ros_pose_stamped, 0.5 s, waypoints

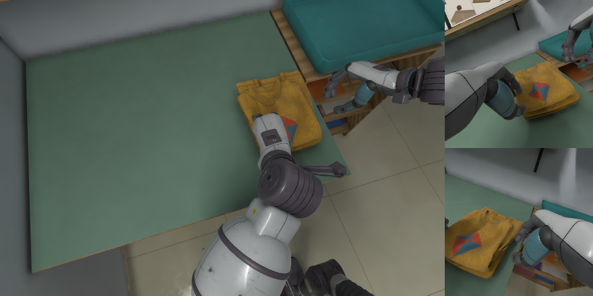R 519 -201 106, 4 31 -95, 100 -1 4, 30, tips 21 32 153, 30 83 155, 6 83 154. L 470 18 105, 19 -23 -95, -98 2 -20, 31, tips 22 -33 153, 30 -84 154, 6 -84 154. Base. Camera 259 241 721, 35 -15 -93, -34 -94 2
right_pose: {position: {x: 0.5190, y: -0.2008, z: 0.1065}, orientation: {x: -0.699, y: -0.697, z: -0.124, w: 0.098}}
right_gripper: {position: 0.0304}
right_thumb: {thumb_x: 0.0213, thumb_y: 0.0324, thumb_z: 0.1532}
right_index: {index_x: 0.0297, index_y: 0.0832, index_z: 0.1546}
right_middle: {middle_x: 0.0055, middle_y: 0.0834, middle_z: 0.1541}
left_pose: {position: {x: 0.4696, y: 0.0182, z: 0.1053}, orientation: {x: 0.685, y: -0.713, z: 0.151, w: 0.008}}
left_gripper: {position: 0.0307}
left_thumb: {thumb_x: 0.0217, thumb_y: -0.0325, thumb_z: 0.1532}
left_index: {index_x: 0.0300, index_y: -0.0837, index_z: 0.1543}
left_middle: {middle_x: 0.0058, middle_y: -0.0836, middle_z: 0.1542}
base: {forward: 0.0000, left: 0.0000, turn_left: 0.000}

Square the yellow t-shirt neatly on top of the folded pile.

right_pose: {position: {x: 0.6030, y: -0.1697, z: 0.1135}, orientation: {x: -0.479, y: -0.873, z: -0.075, w: 0.045}}
right_thumb: {thumb_x: 0.0214, thumb_y: 0.0332, thumb_z: 0.1537}
right_index: {index_x: 0.0297, index_y: 0.0834, index_z: 0.1546}
right_middle: {middle_x: 0.0055, middle_y: 0.0832, middle_z: 0.1546}
left_pose: {position: {x: 0.5366, y: 0.0464, z: 0.1108}, orientation: {x: 0.712, y: -0.677, z: 0.152, w: 0.108}}
left_gripper: {position: 0.0306}
left_thumb: {thumb_x: 0.0217, thumb_y: -0.0320, thumb_z: 0.1530}
left_index: {index_x: 0.0300, index_y: -0.0836, index_z: 0.1543}
left_middle: {middle_x: 0.0058, middle_y: -0.0837, middle_z: 0.1543}
base: {forward: 0.0001, left: -0.0001, turn_left: 0.000}
